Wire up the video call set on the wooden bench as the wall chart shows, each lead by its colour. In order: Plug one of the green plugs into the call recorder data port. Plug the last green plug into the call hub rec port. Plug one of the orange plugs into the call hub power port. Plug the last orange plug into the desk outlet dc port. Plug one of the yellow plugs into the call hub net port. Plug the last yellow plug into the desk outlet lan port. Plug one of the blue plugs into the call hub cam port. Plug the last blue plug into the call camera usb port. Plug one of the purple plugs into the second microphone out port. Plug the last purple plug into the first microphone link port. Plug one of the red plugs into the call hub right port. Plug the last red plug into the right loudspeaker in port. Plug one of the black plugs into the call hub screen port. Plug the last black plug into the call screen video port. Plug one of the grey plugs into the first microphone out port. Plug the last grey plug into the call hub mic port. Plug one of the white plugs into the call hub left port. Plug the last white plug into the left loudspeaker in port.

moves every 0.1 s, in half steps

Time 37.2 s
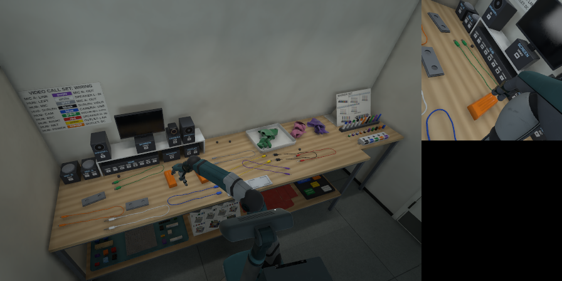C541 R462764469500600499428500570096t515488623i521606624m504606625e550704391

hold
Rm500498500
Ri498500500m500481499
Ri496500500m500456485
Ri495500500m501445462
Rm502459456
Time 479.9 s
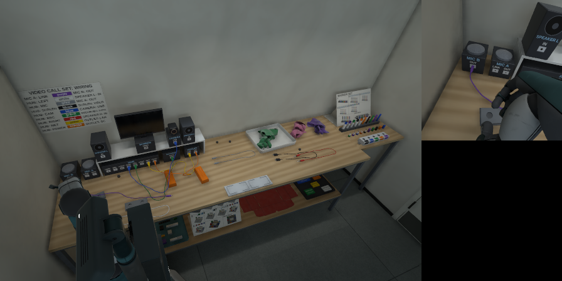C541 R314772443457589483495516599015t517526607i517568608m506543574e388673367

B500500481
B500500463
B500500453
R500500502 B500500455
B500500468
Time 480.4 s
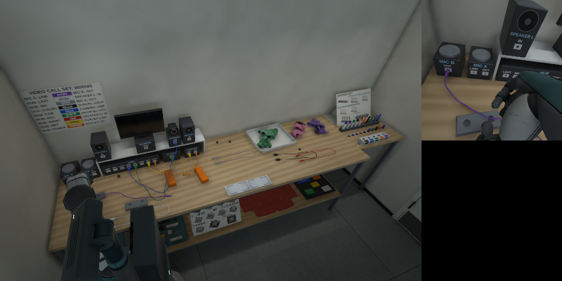C541 R326772455455589489507516598015t517526607i517568608m506543574e390674370

B502500486
R500500498 B512500498
B527500502
B539500501
B540500500
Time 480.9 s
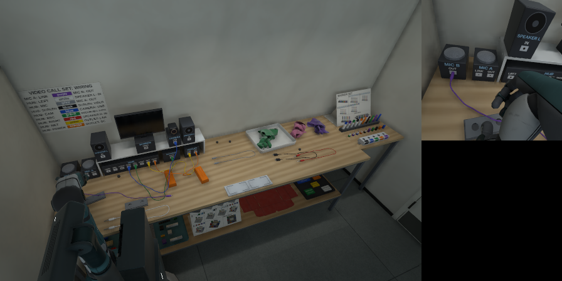C541 R319772455455589490510516598015t517526607i517568608m506543574e381673369

B530500500
B514500500
B503500494
B499500482
B500500468
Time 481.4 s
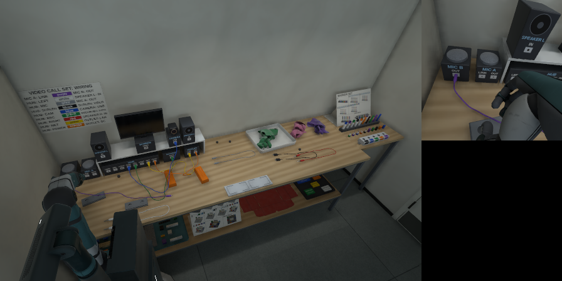C541 R314772456455589491512516598015t517526607i517568608m506543574e373673368

B500500456
R500500500 B500500446
B500500436
R502500502 B500500429
B500500424
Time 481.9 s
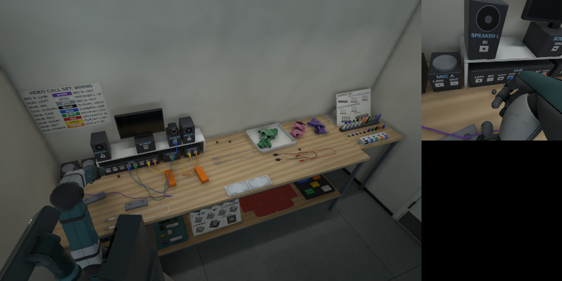C541 R341772473454589502534516592015t517526607i517568608m506543574e378674373

B500500422
B500500422
B500500424
B500500428
B500500435
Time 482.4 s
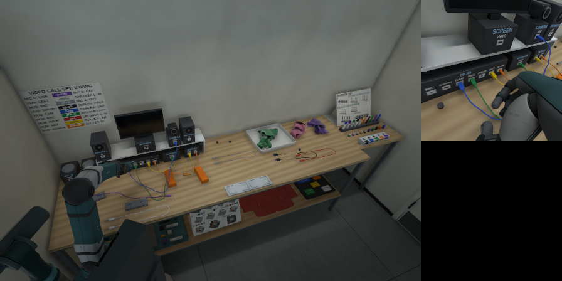C541 R377772485456589514559516579015t517526607i517568608m506543574e385674378

B500500445
B500500455
B500500466
R500500498 B500500479
R498500498
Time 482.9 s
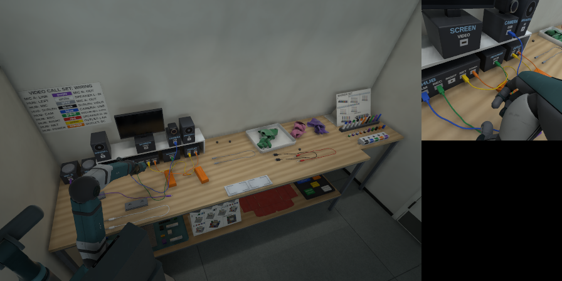C541 R395772486458589520568516571015t517526607i517568608m506543574e390673380

hold
hold
hold
R519512495500488488500 B500500500
R539524492500474474500
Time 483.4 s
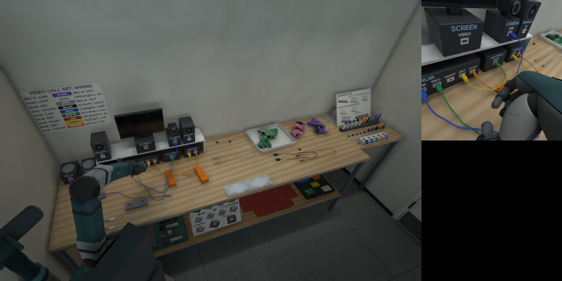C541 R397774485462591518565512575015t517526607i517568608m506543574e390674380

R555534488501464464500
R563540486500458458500
R566542484497456454500
R569542486497456452500
R568542484495456452500
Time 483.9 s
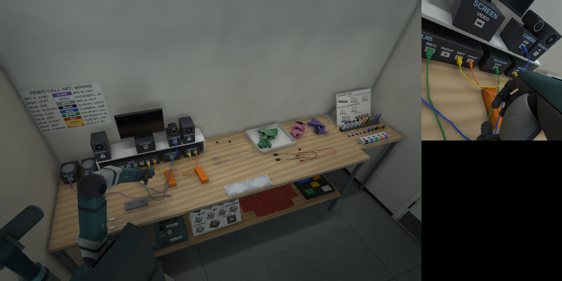C541 R415785482496600508532494594015t517526607i517568608m506543574e394675385

R568542484493458453500
R568542484493458453500
R566544484492458451500
R564548484491458451500
R560552485491462455500
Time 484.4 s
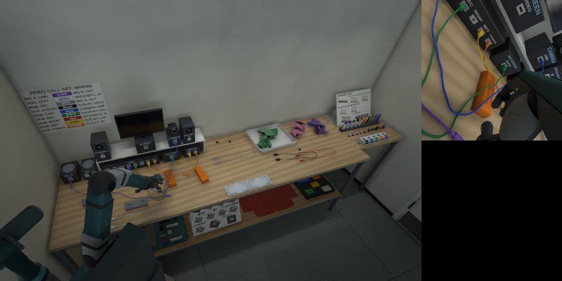C541 R433797478537593507491496600015t517526607i517568608m506543574e400679392

R543550489493476469500
R521544493498488484500
R510526497499496494500
R504510499
hold
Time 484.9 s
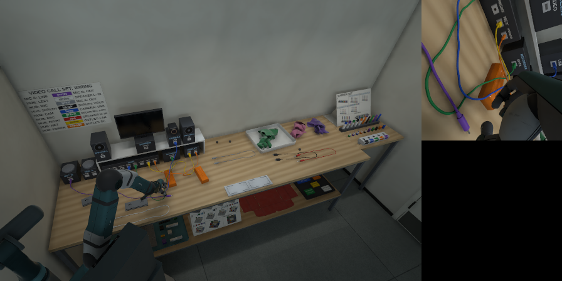C541 R438804477546588508483500598015t517526607i517568608m506543574e403683398

hold
R506520499500500498500
R512540498499498496500
R514550500501498496500
R512546500501500496500
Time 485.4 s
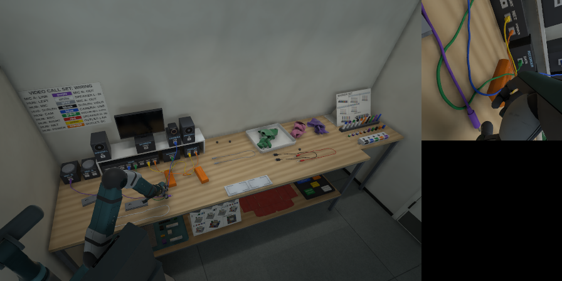C541 R440812477548587509482500598015t517526607i517568608m506543574e406687403

R508536499
R504530499
R500526500
R500522500
R500514500
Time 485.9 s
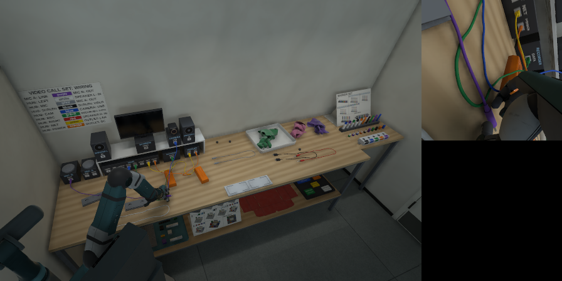C541 R441820477549587509482500598015t517526607i517568608m506543574e409692409

hold
R498500500
hold
hold
hold
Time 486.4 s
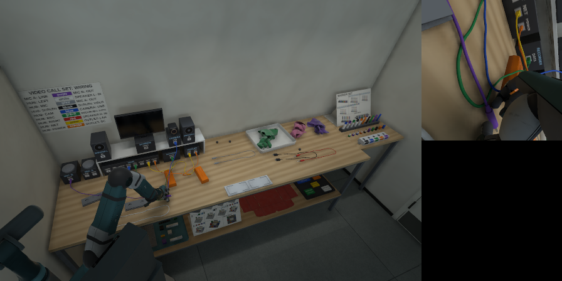C541 R441820477549587509482500598014t517526607i517568608m506543574e409693409

hold
hold
R500502500t500505500i500495500
hold
Ri501495500
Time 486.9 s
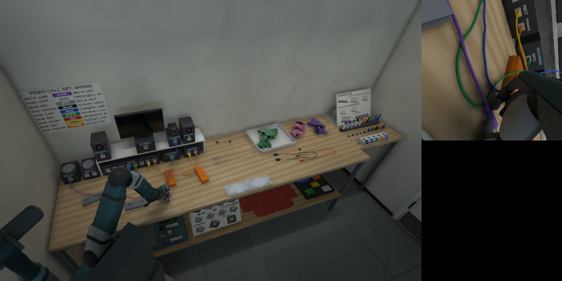C541 R441820477549587509482500598009t517530607i518564608m506543574e409693409

Rt501502500i501495500
Ri501495500
Rt500502500i500495501
Rt500503500i500495501
Rt500503500i500495501
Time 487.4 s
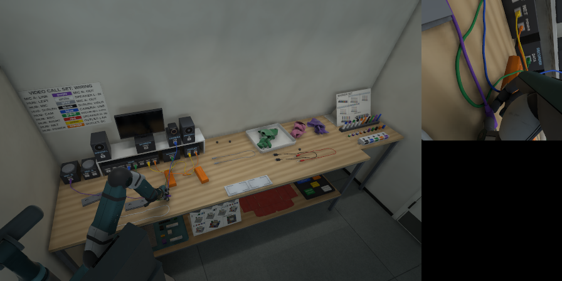C541 R441820477549587509482500598002t517533607i518558608m506543574e409693409

Rt500504500i500497500
Rt501501498i501498498m500500499
R502500498t501504496i501495496m500500497
R502482498t501507495i501492495
R500460500t501506497i501494497m500500497
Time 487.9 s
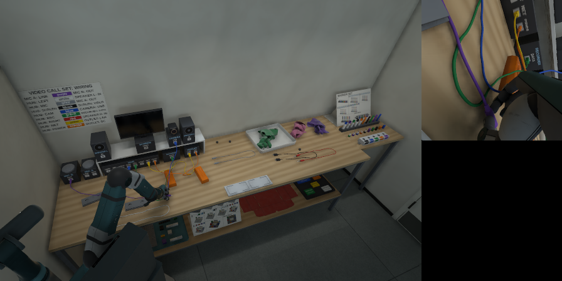C541 R441817477549587509482500598001t518534606i519557607m506543571e409692408

R500452500t500503499i501497499m500500497
R500458500t500502499m500500497
R500476500m500500497
Rt500503498i500496498m500500497
Rm500500497
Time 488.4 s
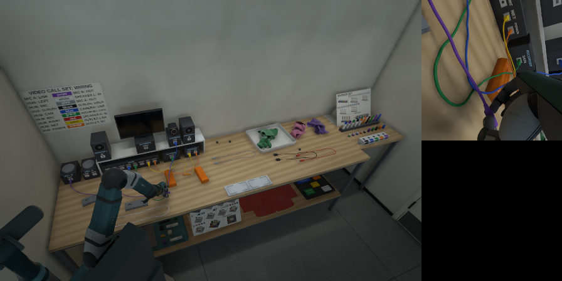C541 R441810477549587509482500598001t518534606i519557607m506544567e406687403

hold
Rm500501498
R498494500500498498500
R488470502497494496500t500504498i501495498m500501498
R476442504495490497500
R464418503493484495500
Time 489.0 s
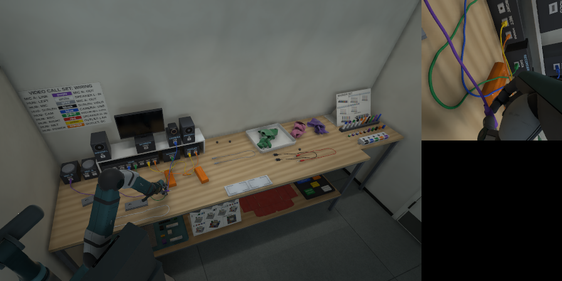C541 R439804477550586510478502598002t518534606i519557608m507545563e404683399

R458406504493482493500
R452404505491478493500t500505497i501494497
R446406506491476491500t500506497i501493497
R432418508491472491500t500507496i501492496
R416430509489468492500t501508496
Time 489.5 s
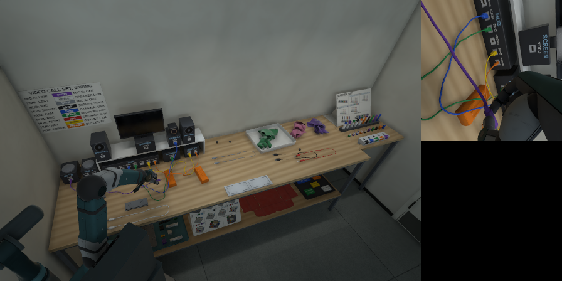C541 R425780478554583514459511590002t517534606i518556608m507545563e394674382

R404448510488464490500t501509495i502490494
R399464511490460489500t501510495
R403482511490462489500
R406494510493466491500
R401500511493466491500
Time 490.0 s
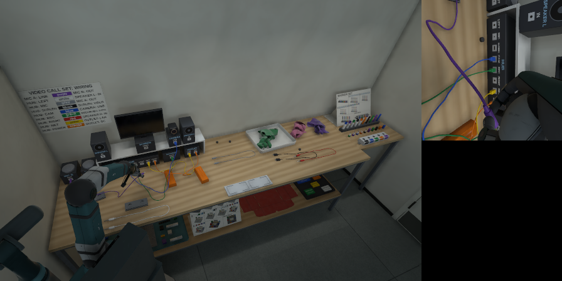C541 R402771481556579526434524571002t518534606i519556608m507545563e388672376

R392502510493462491500
R388502511492460489500
R386502509494458489500
R384502510494458489500
R386502509494460489500
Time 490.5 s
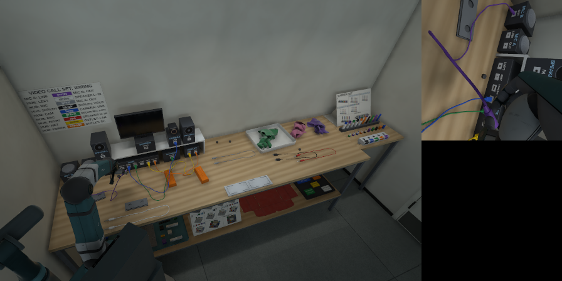C541 R374771484552575541416536541002t518534607i519556608m507545563e383673380

R390502511494462489500
R396502510497464490500
R400506507497466490500
R400510505497466490500
R398520507497466490500
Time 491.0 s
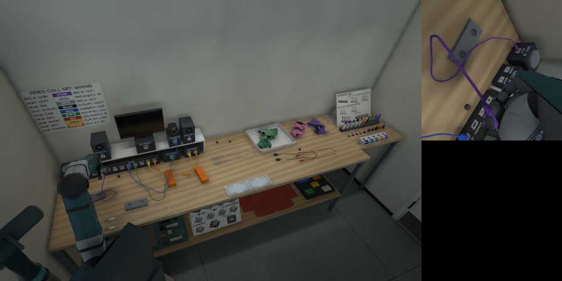C541 R350772487545572552412545514002t518534607i519556608m507545563e376676386

R396532508498466490500
R400546507499468492500
R406556506499472492500
R414568505499474492500
R422578504499478494500
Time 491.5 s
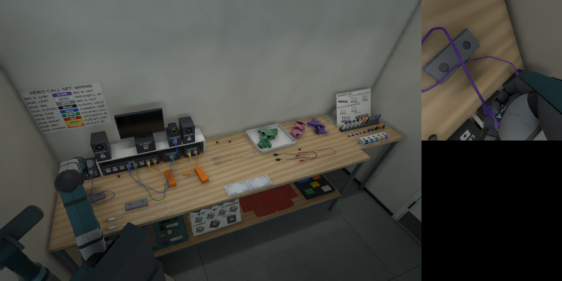C541 R325783490535570562416553488002t518534607i519556608m507545563e364685398

R428582505499480496500
R432584508501482496500
R434584518501484496500
R437580528499486496500
R453556537
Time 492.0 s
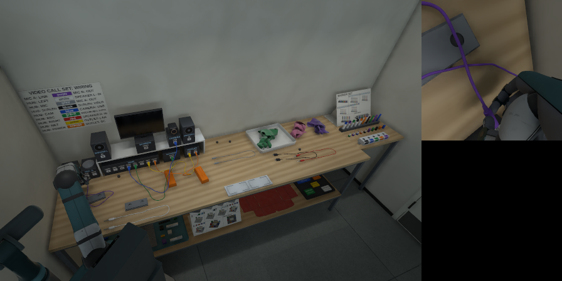C541 R305806495527569567423557473002t518534607i519556608m507545563e351700410

R472532541
R488512526
hold
R500498500t501508496i502492495m500500499
Rt500505497i501494497
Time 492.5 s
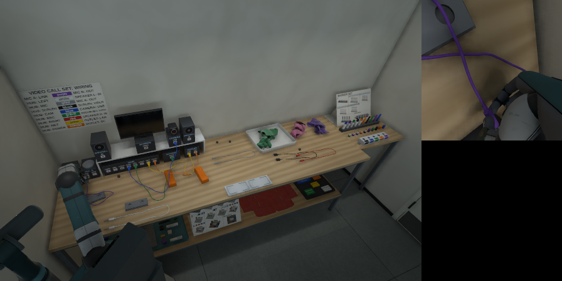C541 R301811500527569568423557473002t518534607i519556608m507545563e348707414

Rt500504498i501495498
hold
Ri501495497
hold
hold
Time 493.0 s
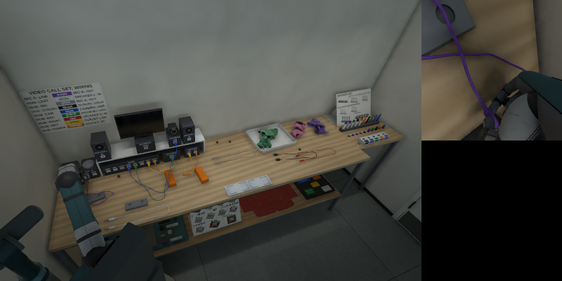C541 R302811500527568568423557473001t517534606i519556608m507545562e348706414

R500500500498502500500
R498500502494504499500
R498500502491508497500
R498500502490508498500
R498498502490510498500
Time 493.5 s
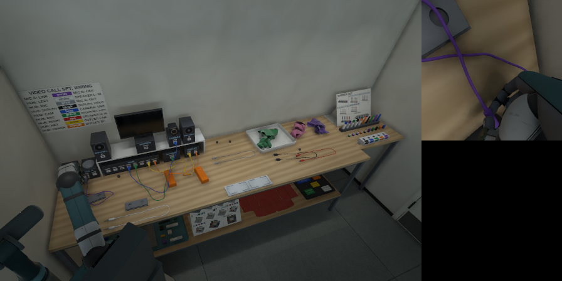C541 R301811500531572562422557473001t517534606i519556608m507545562e347708416

R499498504490510498500
R499500504490508498500
R499500504489508496500
R499498504490508498500
R497500507
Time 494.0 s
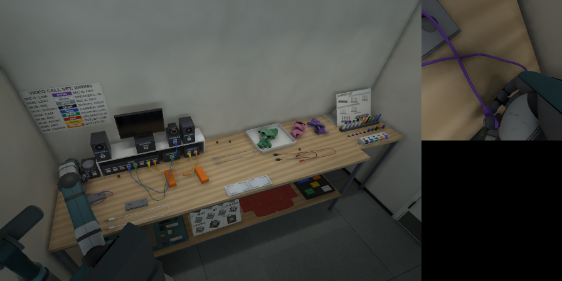C541 R301810501537576553422556474001t517534606i519556608m507545562e346713418

R497500507498502500500
R497500507
R497500507500500500500
R499500506
R499498506
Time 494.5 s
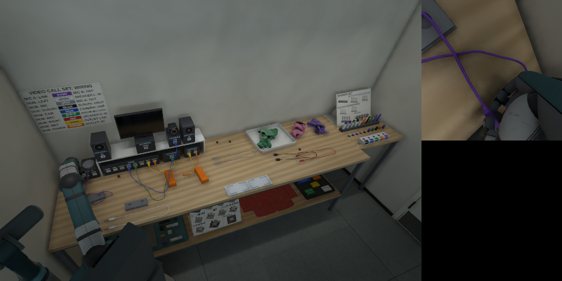C541 R301811502538577551422556474001t517534606i519556608m507545562e345715419

R499500506
R499502506
Rt501504498
R499500504t501505498i501494497
Rt501506497i501493496
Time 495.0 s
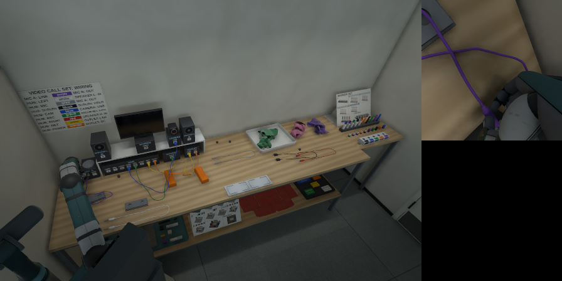C541 R300811504538577551422557474001t518534606i519556608m507545562e345717420

Rt501507497i501492495
Rt501508496i502491494
Rt501509496i502490494
Ri501491494
Rt500506497i500494496
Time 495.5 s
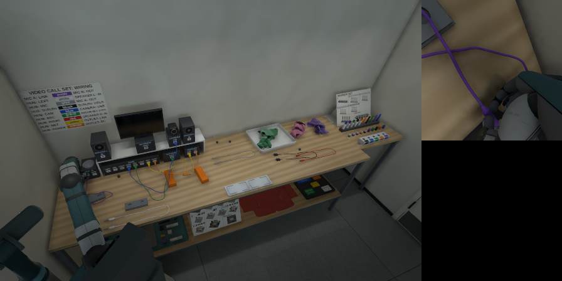C541 R300811504538577551422557474001t518534606i519556608m507545562e345717420

hold
Rt501507497i502492496
Rt500504498i500494497
Ri500495497
hold
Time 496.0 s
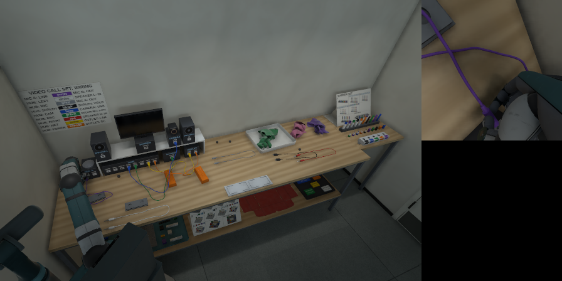C541 R300811504538577551422557474001t518534606i519556608m507545562e345717420

Rt500505498i501494496
Rt500506497i501493495
Rt500507497i501492495
Rt500510495i502489493m500500501
R499500504t501515492i503485490
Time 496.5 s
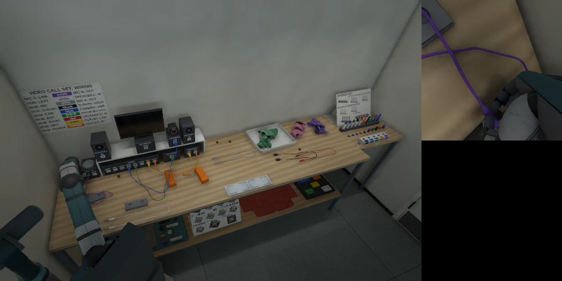C541 R300811504538577551422557474001t518534606i519556608m507545562e345717420

R499500508
R498500510500502500500t501516492i503484490
R498502510
R498500510t501516491
R498500512
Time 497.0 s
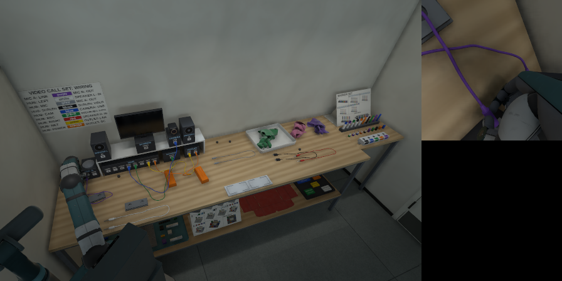C541 R300811505539577551422556474001t519534606i519556608m507545563e345719421

R496500515
R496500515
hold
hold
hold
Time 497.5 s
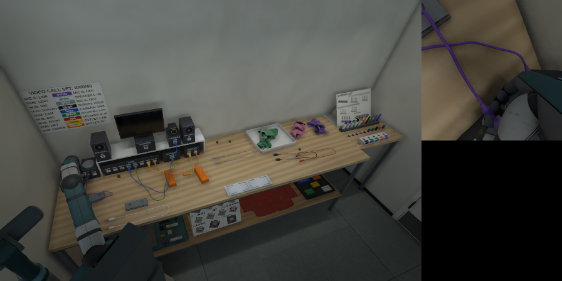C541 R299811506539577551422557474001t520535606i519556608m507545563e344720421

R497496507
R497492509
R497492509
R497494507t499515492i503483488m500500499
hold
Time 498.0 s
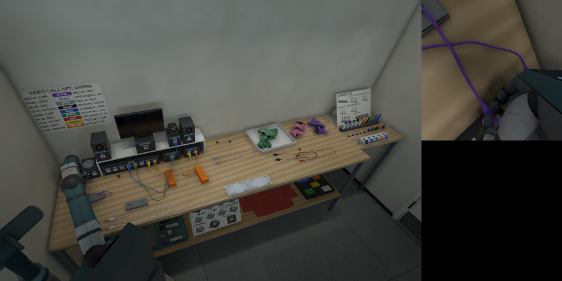C541 R299811507539577551422557474000t520535606i519556608m507545563e344720422

hold
R500496502t500508497i502491495
R502498498t501500500i501500500m500500501
R501500496t500497500i500502500
Rt500495501i499504499
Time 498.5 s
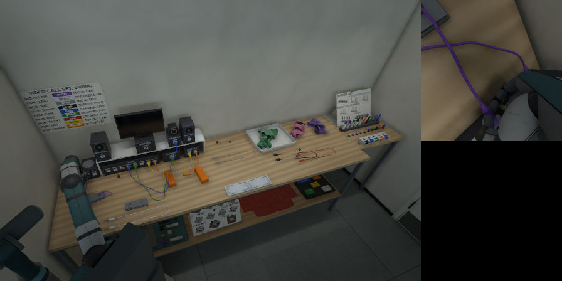C541 R299810506539577551421556475002t519534606i520558609m507545563e345719421

Rt499491501i499511499m500499503
R502500498t498491501i498510499m500499506
R504490487t498496500i498506500m500500506
R507480477m500500506
R509472468500498500500m500500505
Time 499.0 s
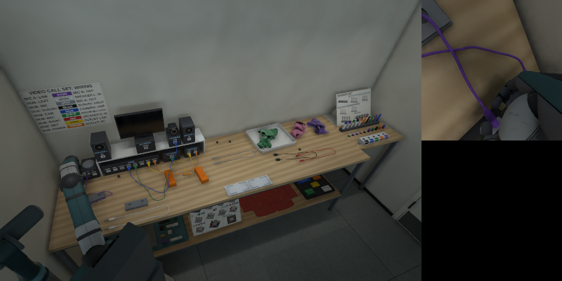C541 R300809504538577551421556475015t518526607i517568608m507544570e345715419

R513468464
R515458455m500500502
R518452449498498498500
R517456453m500500501
R513466464500498500500
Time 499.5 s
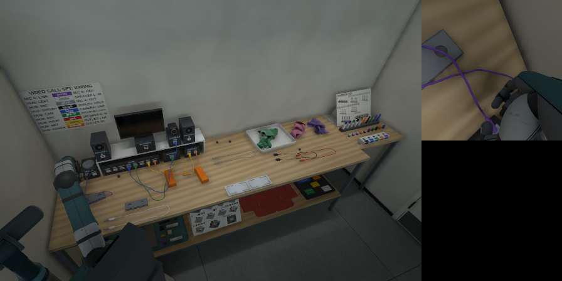C541 R304799493538577552422556473015t517526607i517568608m507544574e350701410

R507482481
hold
R500500500
hold
R506498497498504500500t500499500i500501500
